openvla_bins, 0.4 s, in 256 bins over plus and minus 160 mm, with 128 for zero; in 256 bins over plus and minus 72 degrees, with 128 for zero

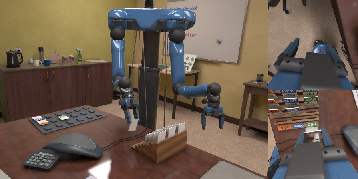R -5 172 1184, 22 94 -27, -71 -3 -70, 53. L 453 217 1248, 1 99 16, -99 3 -10, 94. Base. Camera 598, 3 -97 -25

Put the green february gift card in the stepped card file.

170 149 76 125 131 116 131 128 128 128 128 128 128 255 128 128 128
